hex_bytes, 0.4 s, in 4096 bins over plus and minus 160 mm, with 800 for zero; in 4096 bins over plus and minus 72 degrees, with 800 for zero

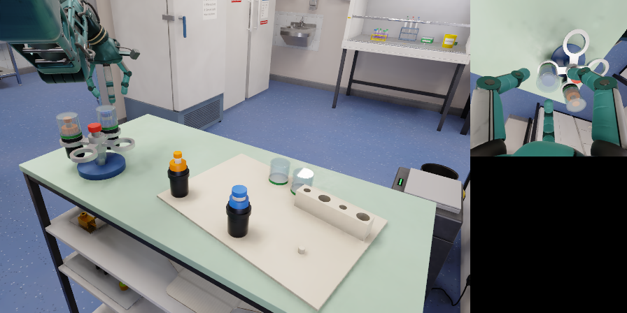R -362 308 930, 0 100 0, -62 0 -79, 72, tips 0 -44 152, 38 22 152, -38 22 152. Base. Camera 528, 2 48 88, 100 -3 0

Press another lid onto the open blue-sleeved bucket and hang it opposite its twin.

BFC62B8BC7FC7F9844847800800800800800800800800800800800800
